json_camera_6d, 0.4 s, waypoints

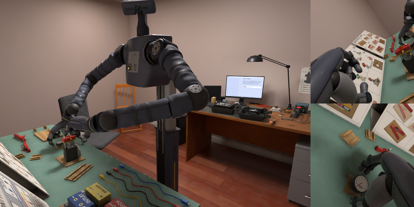R -592 241 1187, 2 97 23, -87 13 -48, 56, tips 15 11 124, 24 82 126, 7 82 126, -10 40 66, -21 39 60. L -325 137 789, -50 75 44, 75 62 -22, 11, tips 18 -28 106, 18 -66 108, 7 -43 75, -10 -40 66, -21 -39 60. Base. Camera 1383, -2 -97 -23
{"right": {"position": [-0.592, 0.241, 1.187], "rotation": [0.495, 0.193, -0.847, -0.869, 0.133, -0.477], "gripper": 0.056, "thumb": [0.015, 0.011, 0.124], "index": [0.024, 0.082, 0.126], "middle": [0.007, 0.082, 0.126], "ring": [-0.010, 0.040, 0.066], "little": [-0.021, 0.039, 0.060]}, "left": {"position": [-0.325, 0.137, 0.789], "rotation": [0.435, -0.219, 0.874, 0.752, 0.622, -0.218], "gripper": 0.011, "thumb": [0.018, -0.028, 0.106], "index": [0.018, -0.066, 0.108], "middle": [0.007, -0.043, 0.075], "ring": [-0.010, -0.040, 0.066], "little": [-0.021, -0.039, 0.060]}, "base": [0.000, 0.000, 0.000]}

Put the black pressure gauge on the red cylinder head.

{"right": {"position": [-0.592, 0.241, 1.187], "rotation": [0.496, 0.194, -0.847, -0.868, 0.131, -0.479], "gripper": 0.041, "thumb": [0.015, 0.019, 0.125], "index": [0.024, 0.074, 0.126], "middle": [0.007, 0.074, 0.126], "ring": [-0.010, 0.040, 0.066], "little": [-0.021, 0.039, 0.060]}, "left": {"position": [-0.325, 0.137, 0.789], "rotation": [0.435, -0.220, 0.873, 0.752, 0.622, -0.218], "gripper": 0.011, "thumb": [0.018, -0.028, 0.106], "index": [0.018, -0.065, 0.108], "middle": [0.007, -0.043, 0.074], "ring": [-0.010, -0.040, 0.065], "little": [-0.021, -0.039, 0.060]}, "base": [0.000, 0.000, 0.000]}
